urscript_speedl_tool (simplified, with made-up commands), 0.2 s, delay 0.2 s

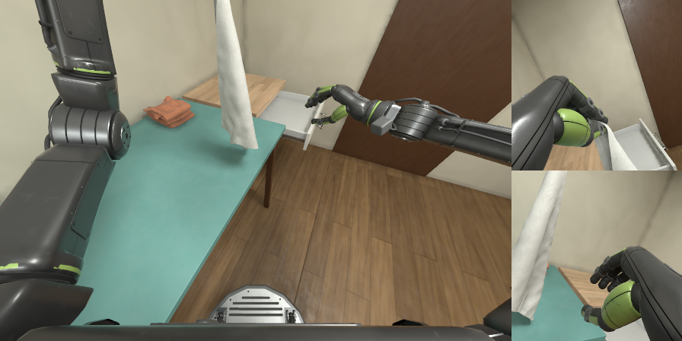R 167 255 456, -61 67 43, -32 -70 63, 33, tips 15 23 124, 21 71 126, 4 70 125, -12 71 121, -27 73 109. L -71 -19 502, 56 71 43, -26 63 -73, 0, tips 14 -41 125, 21 -50 125, 4 -50 127, -13 -47 122, -28 -49 109. Base. Head 0 48. Camera 1313, 0 74 67, 100 0 0

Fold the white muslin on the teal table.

right: speedl(in_tool([-0.005, -0.004, -0.005, 0.00, 0.00, 0.00]), a=5)
right: rq_move(168)
right: set_thumb([0.000, 0.000, 0.000])
right: set_index([0.000, 0.000, 0.000])
right: set_middle([0.000, 0.000, 0.000])
right: set_ring([0.000, 0.000, 0.000])
right: set_little([0.000, 0.000, 0.000])
left: speedl(in_tool([0.010, -0.002, 0.004, 0.00, 0.00, 0.00]), a=5)
left: rq_move(255)
left: set_thumb([0.000, 0.000, 0.000])
left: set_index([0.000, 0.000, 0.000])
left: set_middle([0.000, 0.000, 0.000])
left: set_ring([0.000, 0.000, 0.000])
left: set_little([0.000, 0.000, 0.000])
set_base([0.000, -0.002, 0.00])
set_head([0.00, 0.00])
